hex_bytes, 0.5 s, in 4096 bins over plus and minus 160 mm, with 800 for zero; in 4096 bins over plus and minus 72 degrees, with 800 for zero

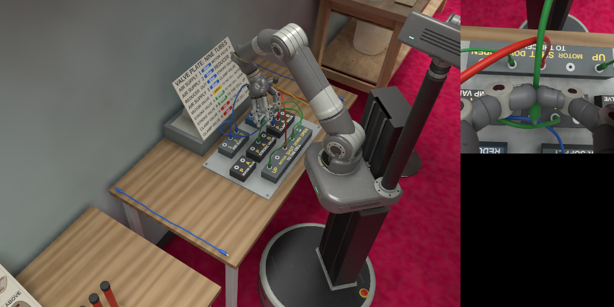R 196 1280 1411, 51 79 -34, -55 0 -83, 0, tips 0 -13 159, 30 101 175, 0 8 161, -30 95 176. Base. Camera 2344, 0 74 67, 100 0 0

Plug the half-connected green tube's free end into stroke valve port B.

5207FBBD9800806804FF2800800800800800800800800800800800800800800800
